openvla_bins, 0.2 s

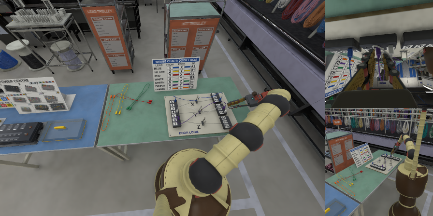R 562 -19 966, -84 26 48, -4 84 -54, 19. Base. Head -13 57. Camera 896, 0 -54 -84

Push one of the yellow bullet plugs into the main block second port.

126 115 104 130 120 93 36 128 128 128 128 128
